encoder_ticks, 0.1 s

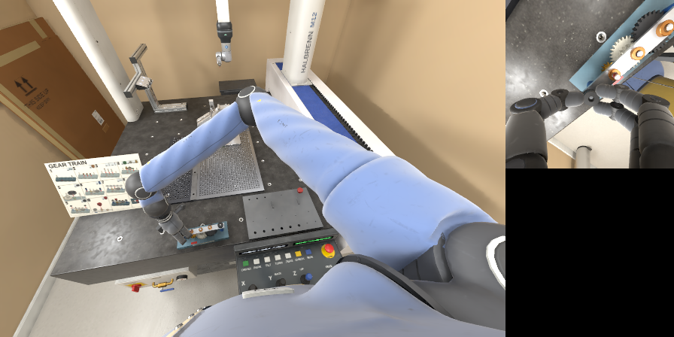R joints 83 -3 -113 102 -69 -12 -24, 524 209 66, 0 0 -100, -79 -61 0, 14, tips 0 -20 158, 15 18 159, -15 17 159. Torso joints 922. Base. Camera 133 -23 873, 63 -19 -75, -28 -96 0
2989,2018,763,3206,1260,1910,1779,14,0,-20,158,15,18,159,-15,17,159,922,0,0,2048

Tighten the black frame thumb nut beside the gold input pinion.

2961,2032,795,3204,1225,1887,2047,0,0,-16,156,15,16,159,-15,15,158,922,0,0,2048
